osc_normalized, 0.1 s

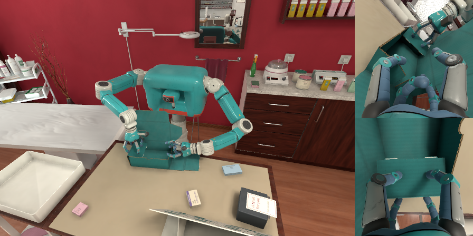R 506 -94 88, 4 2 -100, 81 -59 2, 66, tips 0 -40 123, 41 0 123, 0 40 123, -47 0 124. L 464 107 88, 17 -96 -20, 4 -20 98, 23, tips 0 54 123, 29 0 122, 0 17 79, -27 0 122. Base. Camera 1163 422 817, -78 -29 -56, -32 95 -4

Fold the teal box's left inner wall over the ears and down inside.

[-0.005, -0.002, 0.007, 0.070, 0.040, 0.014, -0.04, 0.000, 0.000, 0.000, 0.000, 0.000, 0.000, 0.000, 0.000, 0.000, 0.000, 0.000, 0.000, 0.004, -0.001, -0.007, 0.000, 0.000, 0.000, 0.63, 0.000, 0.000, 0.000, 0.000, 0.000, 0.000, 0.000, 0.000, 0.000, 0.000, 0.000, 0.000, 0.000, 0.000, 0.000]
